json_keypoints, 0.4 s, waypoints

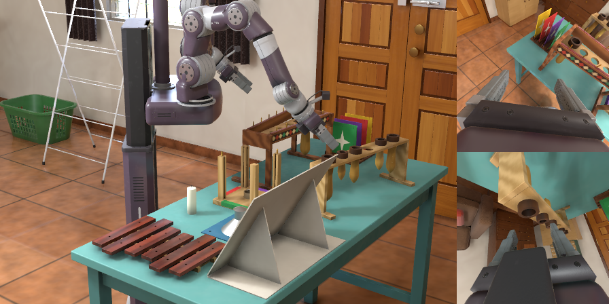R 480 -347 236, 65 14 -75, -21 98 0, 70. L 266 297 259, 75 -10 -65, -9 -99 4, 94. Base. Camera 72 -2467 926, 4 95 -32, 100 -4 0
{"right": {"points": [402.6, -363.9, 325.8, 489.5, -391.1, 235.8, 470.9, -303.4, 235.9]}, "left": {"points": [175.9, 308.5, 337.2, 261.0, 240.2, 261.4, 271.7, 353.6, 256.8]}, "base": [0.0, 0.0, 0.000]}

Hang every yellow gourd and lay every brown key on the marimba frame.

{"right": {"points": [405.9, -363.9, 306.9, 492.1, -387.6, 216.8, 474.9, -306.8, 217.0]}, "left": {"points": [175.7, 308.7, 337.1, 260.8, 240.3, 261.4, 271.5, 353.7, 256.8]}}
